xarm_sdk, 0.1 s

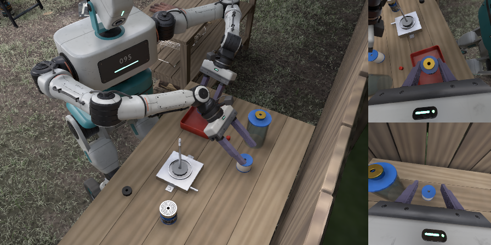R 608 155 881, 71 25 -65, 33 -94 0, 76. L 349 192 879, 10 -56 -82, -98 -18 0, 53. Base. Camera 1009 -464 1819, -51 43 -74, 65 76 0
right.set_servo_cartesian([608.1, 154.5, 880.9, 180.0, -49.1, 19.5])
right.set_gripper_position(505)
left.set_servo_cartesian([349.2, 192.0, 879.1, 179.7, -34.9, -79.7])
left.set_gripper_position(353)
base.move(0.0, 0.0, 0.0)

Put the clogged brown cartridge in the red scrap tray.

right.set_servo_cartesian([608.1, 154.3, 878.4, 179.9, -49.0, 19.5])
left.set_servo_cartesian([349.9, 191.8, 877.8, 179.7, -34.9, -79.6])
left.set_gripper_position(332)
base.move(-0.2, 0.0, 0.0)
